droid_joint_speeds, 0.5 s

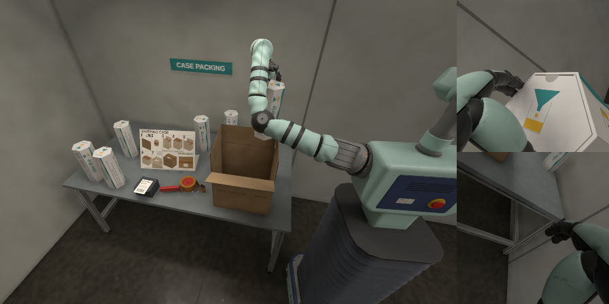R joints -5 76 -26 128 78 -46 1, 288 -278 305, -1 0 -100, 64 77 -1, 81, tips 13 -31 89, 18 110 90, 4 111 91. L joints 59 88 -9 75 152 -131 24, 400 471 748, 0 0 -100, -81 59 0, 81, tips 12 13 101, 18 -100 97, 4 -98 99. Torso joints 450. Base. Camera -591 581 1157, 76 7 -64, 10 -100 0

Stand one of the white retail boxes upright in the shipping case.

[0.00, 0.00, 0.00, -0.01, 0.01, 0.01, -0.01, 0.00, 0.000, 0.000, 0.000, 0.000, 0.000, 0.000, 0.000, 0.000, 0.000, -1.15, -0.32, 0.83, 0.46, -0.41, 0.38, -0.36, 0.00, 0.000, 0.000, 0.000, 0.000, 0.000, 0.000, 0.000, 0.000, 0.000, 0.000, 0.000, 0.000, 0.000]
